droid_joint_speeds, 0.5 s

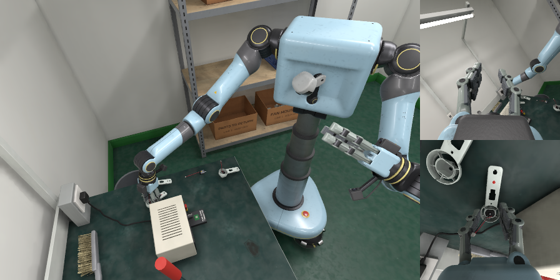R joints 50 22 32 15 -72 -17, 623 -487 32, 19 -5 -98, 4 100 -4, 39. L joints 37 10 101 116 -75 -87, 484 83 535, -2 -94 34, -77 -20 -61, 36. Torso joints 460. Camera 967 66 942, -60 -38 -70, -47 88 -8

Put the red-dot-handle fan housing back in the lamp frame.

[-0.02, 0.00, 0.04, 0.00, -0.03, 0.01, 0.46, 0.00, 0.00, 0.01, 0.00, 0.00, 0.00, 0.65, 0.000]
